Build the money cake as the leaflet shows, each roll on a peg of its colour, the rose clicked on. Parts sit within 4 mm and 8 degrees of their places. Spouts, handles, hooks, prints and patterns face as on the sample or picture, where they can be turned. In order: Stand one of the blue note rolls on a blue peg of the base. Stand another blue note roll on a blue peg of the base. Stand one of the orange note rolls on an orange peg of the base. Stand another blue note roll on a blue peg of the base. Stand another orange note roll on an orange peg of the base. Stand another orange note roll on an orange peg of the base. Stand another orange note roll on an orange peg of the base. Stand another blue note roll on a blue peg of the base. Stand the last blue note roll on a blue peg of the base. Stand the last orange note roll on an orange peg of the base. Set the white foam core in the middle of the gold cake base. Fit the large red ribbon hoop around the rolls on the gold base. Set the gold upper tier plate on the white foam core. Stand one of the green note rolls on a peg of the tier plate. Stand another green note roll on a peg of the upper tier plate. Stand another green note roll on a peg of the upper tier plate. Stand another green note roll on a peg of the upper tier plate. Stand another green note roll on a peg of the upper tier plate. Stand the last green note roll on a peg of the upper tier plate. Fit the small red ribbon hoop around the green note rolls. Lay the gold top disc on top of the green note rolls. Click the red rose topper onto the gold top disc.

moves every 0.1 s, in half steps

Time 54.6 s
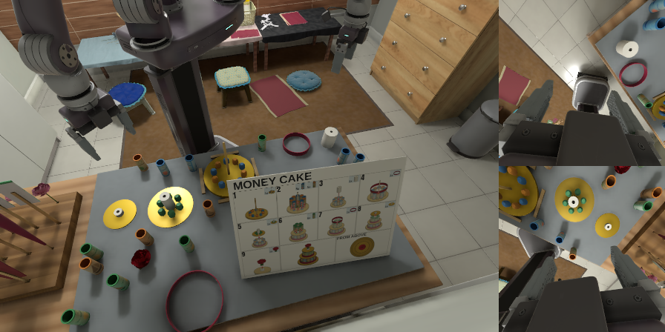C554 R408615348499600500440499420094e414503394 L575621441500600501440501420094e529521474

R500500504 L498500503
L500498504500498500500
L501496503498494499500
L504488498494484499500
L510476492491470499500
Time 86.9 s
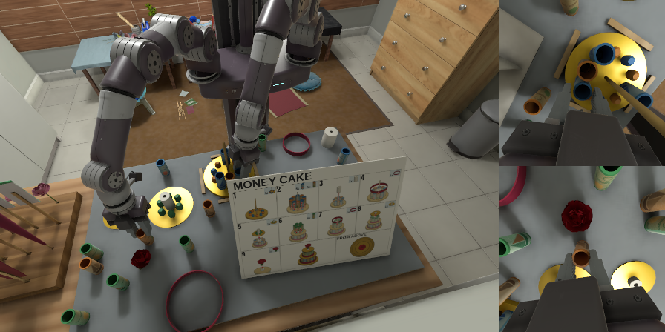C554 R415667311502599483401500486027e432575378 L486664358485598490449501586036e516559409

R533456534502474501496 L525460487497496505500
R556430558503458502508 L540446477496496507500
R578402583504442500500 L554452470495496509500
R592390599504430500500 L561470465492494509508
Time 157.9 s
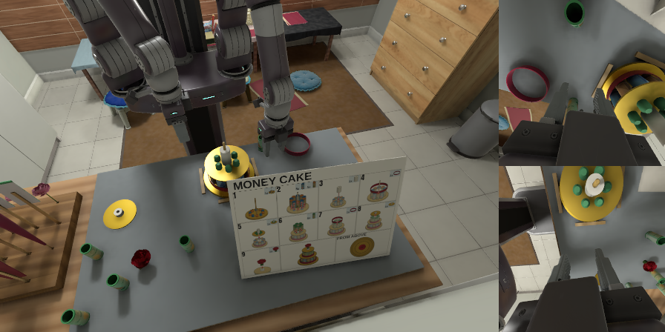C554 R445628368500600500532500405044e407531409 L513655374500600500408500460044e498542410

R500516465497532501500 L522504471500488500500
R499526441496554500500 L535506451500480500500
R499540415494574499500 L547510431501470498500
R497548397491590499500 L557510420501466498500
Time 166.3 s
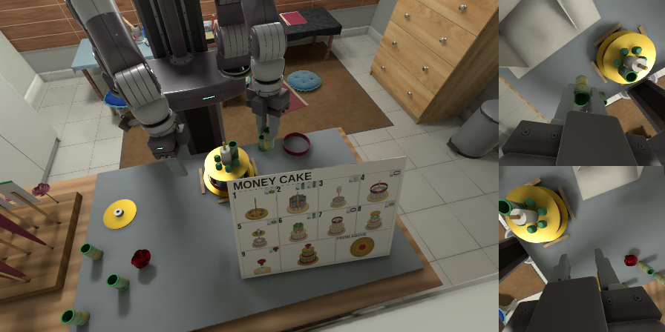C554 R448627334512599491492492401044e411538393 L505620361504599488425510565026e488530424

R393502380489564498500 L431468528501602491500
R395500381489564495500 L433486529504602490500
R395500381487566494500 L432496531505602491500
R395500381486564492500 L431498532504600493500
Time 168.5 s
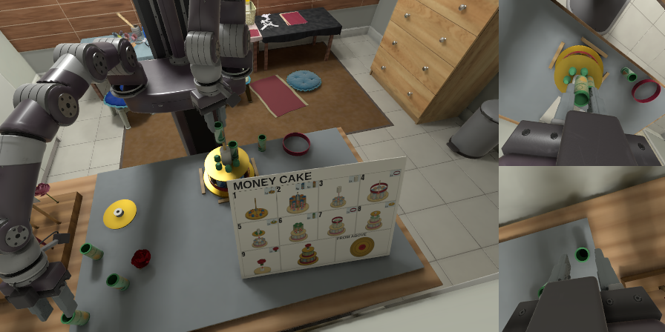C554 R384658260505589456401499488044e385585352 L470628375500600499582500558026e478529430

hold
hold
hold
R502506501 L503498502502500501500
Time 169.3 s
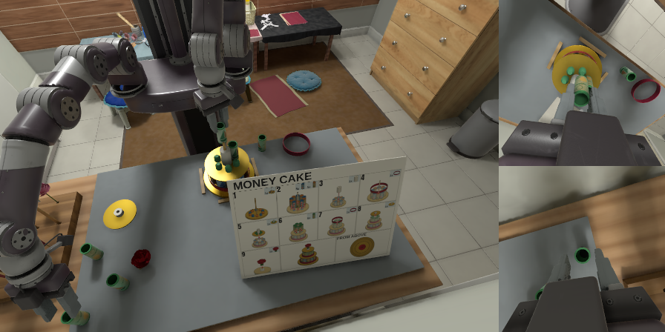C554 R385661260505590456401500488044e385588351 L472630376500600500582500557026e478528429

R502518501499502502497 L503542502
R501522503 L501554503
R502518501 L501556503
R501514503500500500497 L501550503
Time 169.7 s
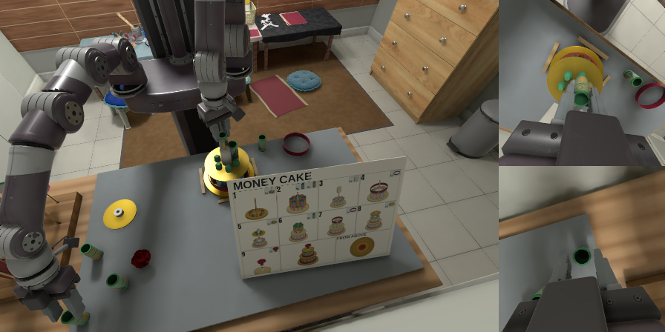C554 R385666260504589456401499488041e386591351 L472639376500600501582500557026e478532422

R501506503 L503538502
R501502503500500500497 L503524502
R501502503 L501514503500500500510
R501500503500500500497
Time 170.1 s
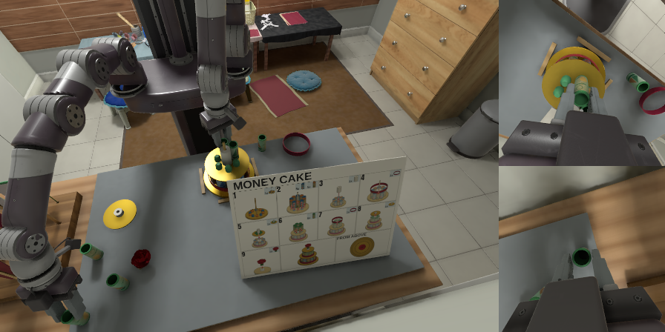C554 R385668260504590456401499488035e386592350 L473647376500600501582500557033e477535418

hold
R501496503498500499497
hold
R501498503500500500497
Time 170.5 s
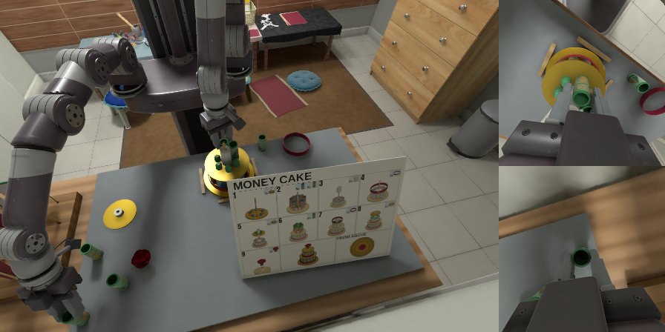C554 R385668260505589455401499488029e386592351 L472647376500600501582500557036e477535418

hold
hold
R501496503 L502498501
R503492507500498500500 L505490503
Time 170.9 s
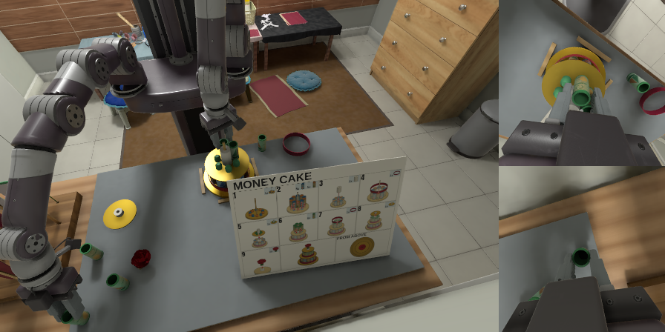C554 R385668260505590456401499488028e386592351 L473647375500600501582500557036e477535418

R510482514502494501500 L509480508500498500500
R526458535502486504500 L522460518
R543430557506476506500 L536446529500496500500
R565404585510464506500 L551452539498494499500
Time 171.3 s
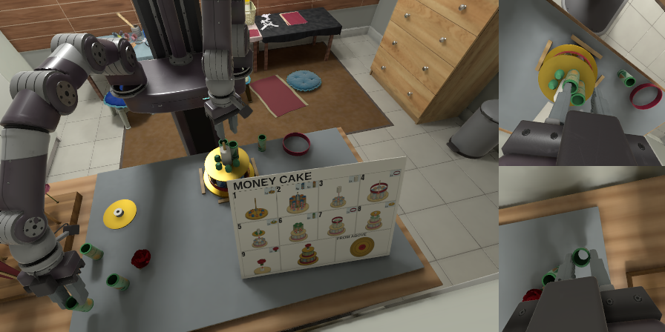C554 R391658268508591459403497475028e387579354 L478638380500600500581500559036e480531425

R584388608512454507500e517428529 L561474547500494500508e519476542
R593384620512446507500e534380582 L565502547500494500500e519486523
R598392631510444506500e518416547 L565528547501494498500e519496500
R600410632511442502500 L565558547499492497500e526506469
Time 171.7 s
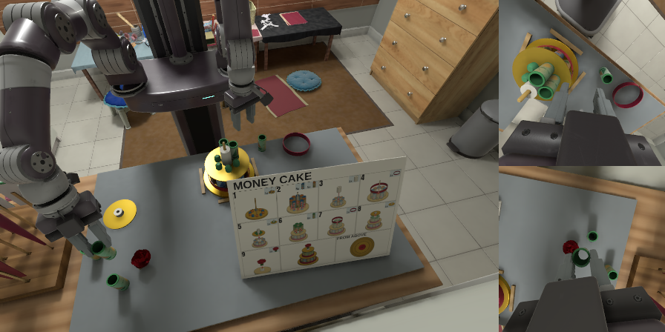C554 R410635293516594471419496441028e394556371 L491640389499600500578501563044e484528431

R599438634509442501500e529408572 L563584546501492498500e516508474
R598464631509440501500 L556586542499494497500
R599484634508440498500 L546580536499496497500
R598494631506442494500 L529554522
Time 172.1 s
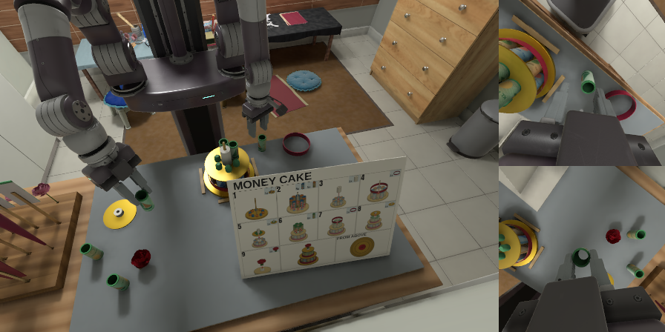C554 R430629321526595483451498413028e399540386 L501658397499600500575500566044e491535422

R598496631504440493500 L513528513
R597496633504440490500 L505510508
R597496633502442489500 L502502504500498500500
R594496626500444488500
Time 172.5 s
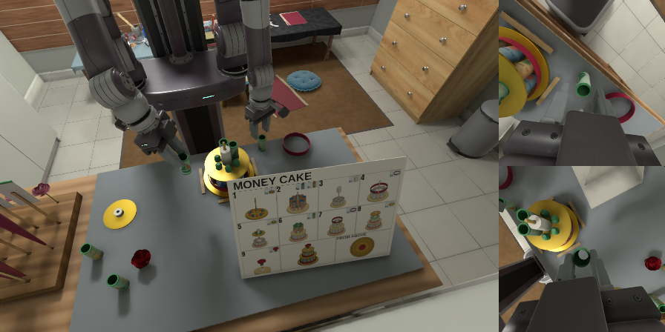C554 R450629348535594497490500400028e403536399 L503660398499600500575500566044e493537420

R587496617501448487500
R571496598501456487500
R554496576500466488500
R532498548500480493500
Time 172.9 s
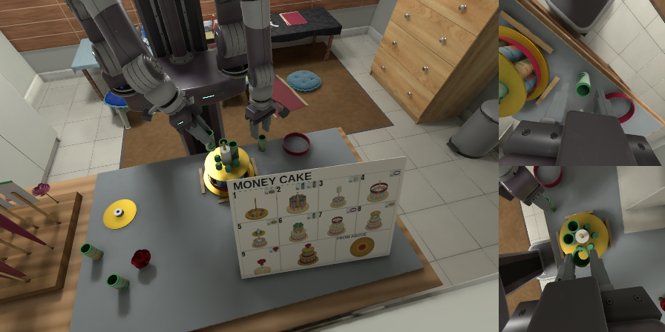C554 R464629367541591507519499402028e406535406 L503660398500600500575500566044e493537420

R516496524500490496500
hold
hold
hold
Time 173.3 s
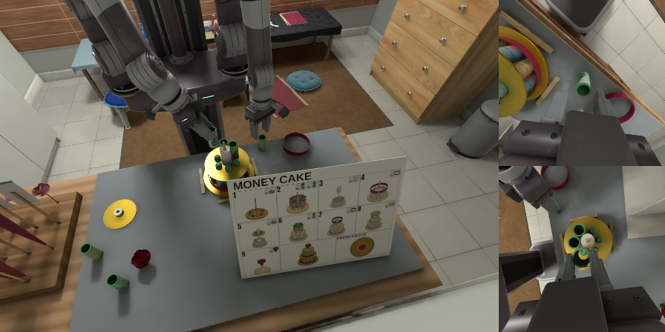C554 R465628368542590508521499402028e406535407 L503660398500600500575500566044e493537420

hold
hold
R497500501 L496498500
hold
hold
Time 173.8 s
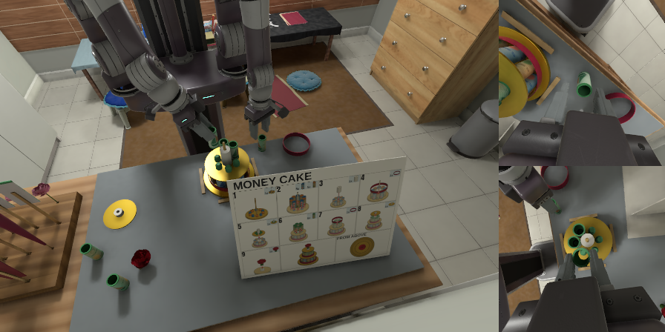C554 R465629368542590509521499402028e406535406 L502660398500600500575500566044e493537420

hold
R500504504500498500500 L502506504
R500512507 L504512505499500497500
R500528504 L504516505
R499544502 L503516502498500499497
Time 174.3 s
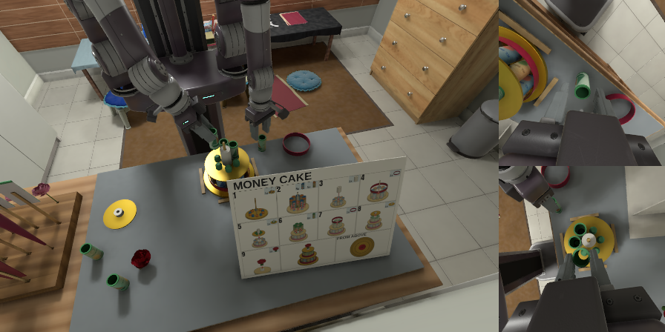C554 R465631369542590509522499402028e407536405 L503662399500600500575500566044e494539418

R499556502 L503518502500500500496
R500560500499500497500 L502518501500502500497
R499554502 L501514503
R497542501 L501510503498500499497
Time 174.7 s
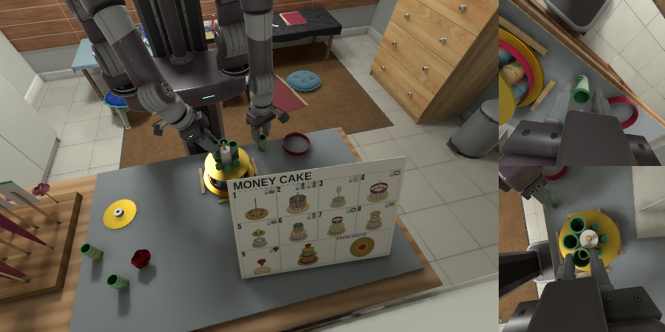C554 R465644368543590509522500403028e411542401 L504666399500600500575500566038e496542415

R497526501 L499508502
R499514502499500502508 L499504502500500500497
R499504502
R499500502 L499500502500500500497
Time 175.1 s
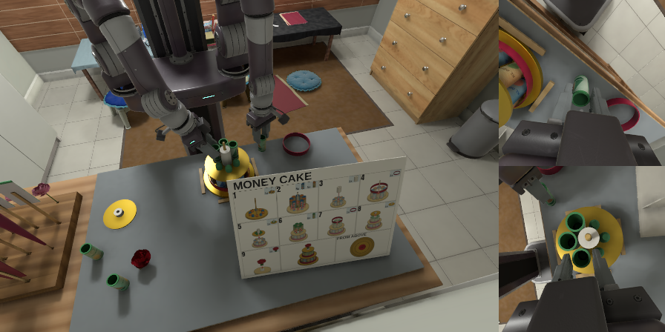C554 R465648368542590509523499403036e412544399 L504668399500600500575500566032e496543414

hold
L499498502500500500497
hold
L497496501498498499500
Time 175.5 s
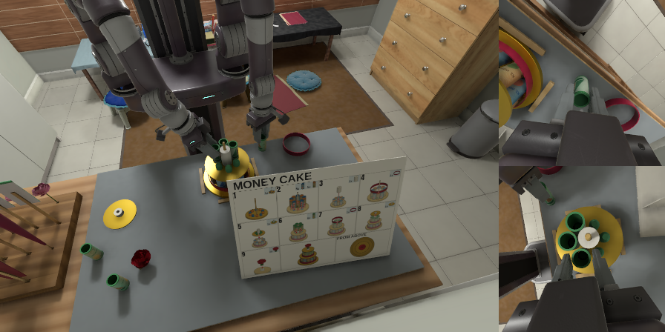C554 R465648368542590509523499403036e412544399 L504668399500600500575500566027e497543414

R499496502 L497492498498496499500
R497492501 L491484495500490500497
R495480497500504500500 L483460485500472500496
R490470489503508502500 L472436473500452500508
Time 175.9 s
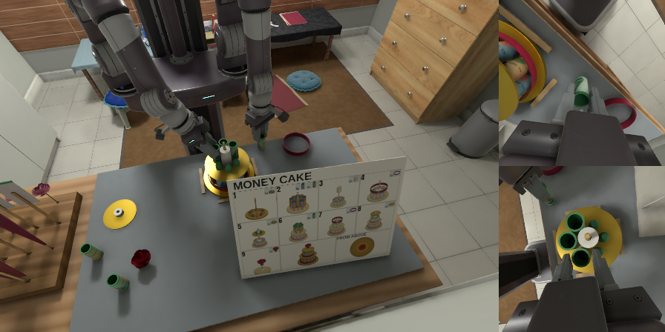C554 R465647368542590509522499403036e411543400 L503665398501600500571500570026e494540417

R477462469507522507500 L459410460500430500500
R463460446510538514500 L449394450501414503508
R446468420512556519500 L445386445500406504500
R433478400514570523508 L441384443498404503500
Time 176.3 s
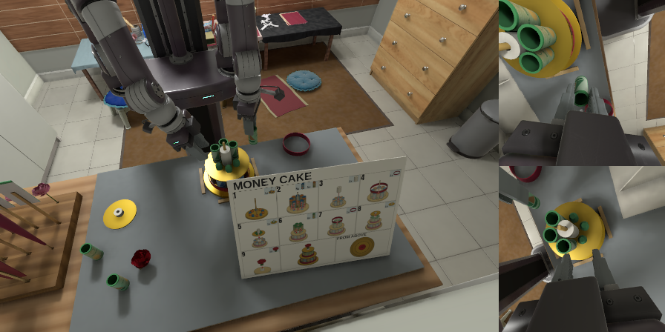C554 R459639360538592506502506400036e409539398 L495646389502600499525500597025e485530428

R424490387511580523500 L442386441495402504500
R420498382510586522500 L442394441492402505500
R419508380506588520500 L442416441490402508500
R419516380503588518500 L442440441489402510500
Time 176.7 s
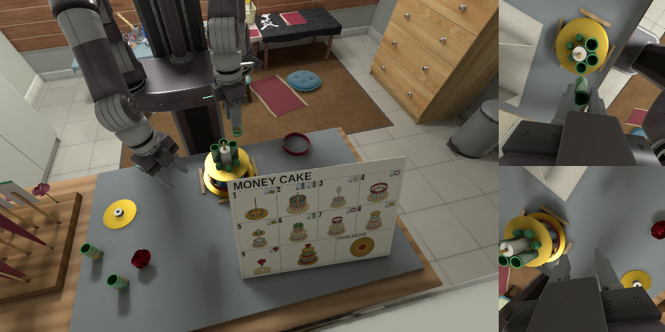C554 R442638332521598495439509422044e407542387 L482621374501600494448506585025e481525435

R421530381499588516500 L444466442491404511500
R420542382495590516500 L446488446493408512500
R420550382490590513500 L454506453495422511500
R420552382486590510500 L464516466501438510500
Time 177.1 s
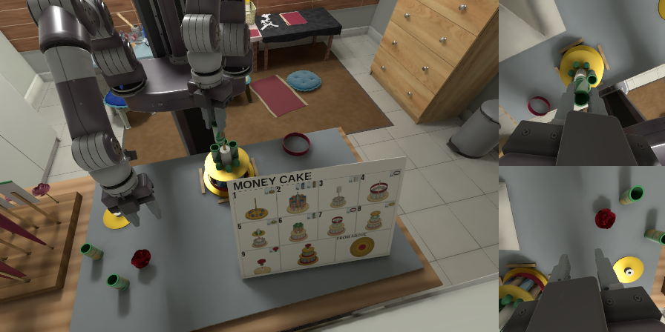C554 R425646307504599485403500474044e406553372 L471618363500599489407504536025e478527428

R420552385481586507500 L478536482510460504500
R426550391481582505500 L489552495514480499500
R439544408482568503500 L496546502513494498500
R453536431483552501500 L500528504510498499500
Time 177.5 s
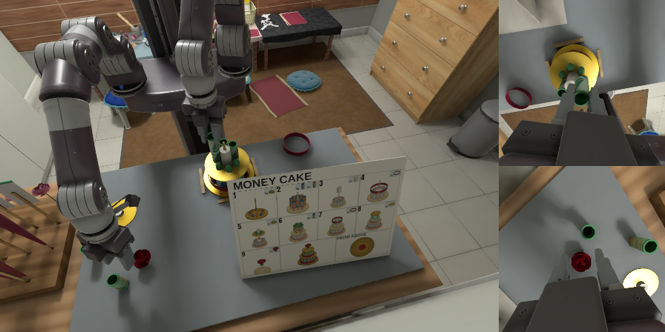C554 R411656284490597476405498531044e404570359 L468627360501600498402501518025e476531418

R471522459487532502500 L501512506
R485510482492516502500
R496502495
hold
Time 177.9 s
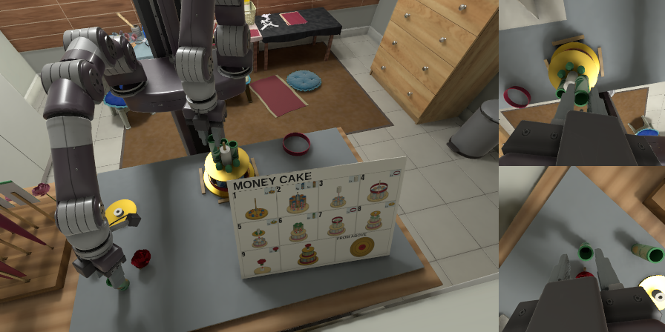C554 R407659278485595472411499546044e404576356 L468628360501600500401501517025e476532417

hold
hold
R500498500
hold
L502498501
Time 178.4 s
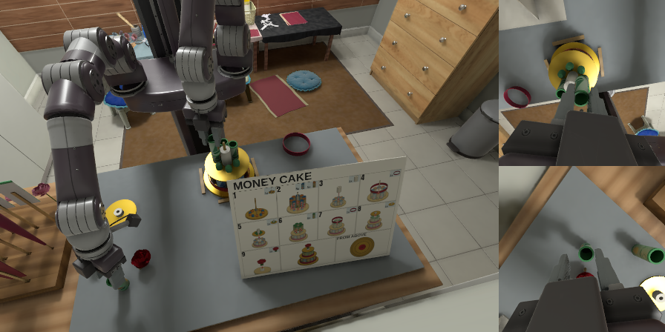C554 R407660278485595472411499545044e404577356 L468628360501600500402501517025e476532417

R501498503
hold
hold
R497500501 L502504501
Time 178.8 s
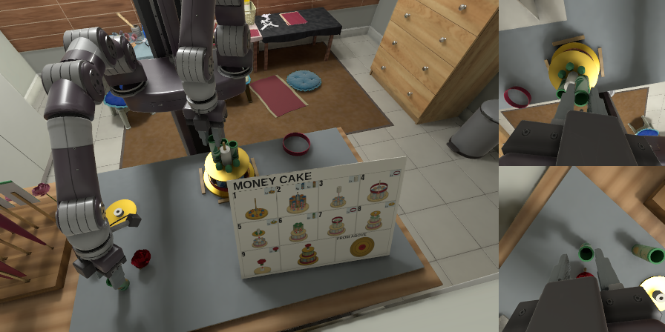C554 R407660278485595472411499545044e404576356 L468628360501600500402501517025e476532417

R493502500 L504510498499500502500
R491506499 L504526498
R492512498500500500497 L502540501
R492516498500502500496 L501550503
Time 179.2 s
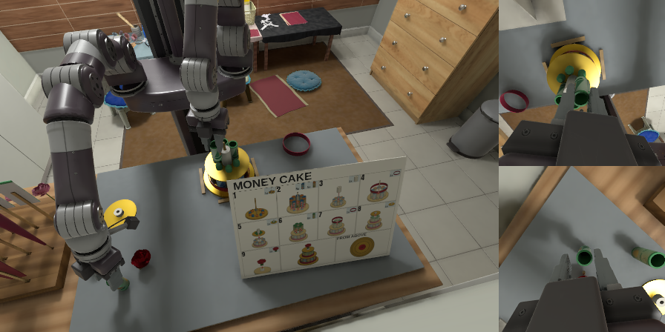C554 R405661277485595472411499546041e403578355 L469634360500600500402500517025e476534414

R493520500500502500497 L501554503
R496518502 L501548503
R499516502498500499497 L501538503
R499512502 L501522503
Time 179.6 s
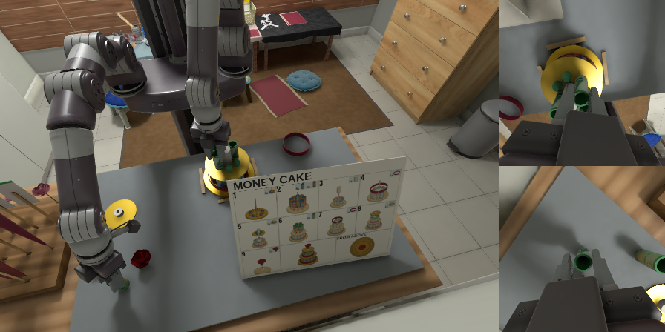C554 R404666277485595472411500546035e402581355 L469645359500600500402500517025e475538408

R499508502500500500497 L501512503498500499511
L501504503
R501498503500500500497
hold
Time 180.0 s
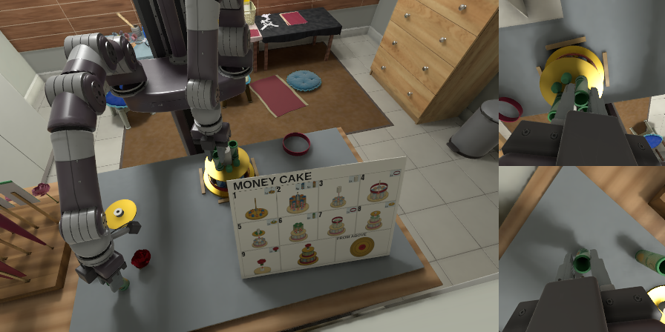C554 R404667277485595472411500546029e402582354 L469646360500600499402501517025e475538408

R501496503500500500497 L501498503
hold
hold
R501498503500500500497
hold
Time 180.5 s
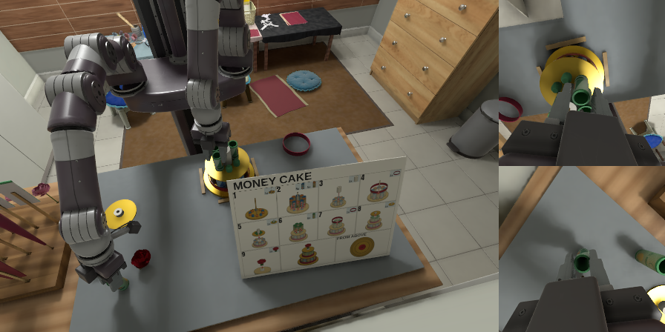C554 R404667277485595472411500546026e402582354 L469646360500600499402501517036e475538408

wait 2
R501492503 L501492503
R501482503 L501480503
R504458505500498500500 L507456504
R510432514500494500500 L515432509499498502500
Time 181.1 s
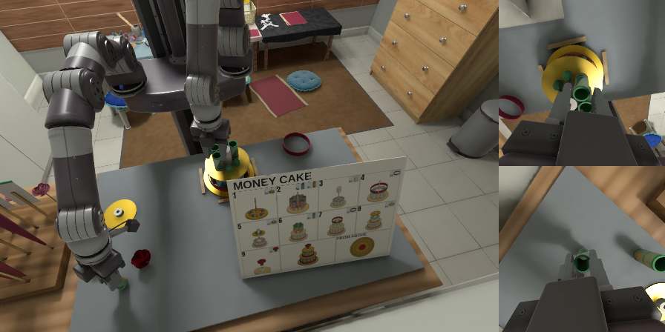C554 R404663277485595472411500546026e402579355 L469642360501600499402501517036e475536410

R528406531500488500500 L539422521500494504500
R546390552503482499500 L565426535500490504497
R570384574504472500500 L596448550500486504500
R585384590506464499500 L619472559500482504497
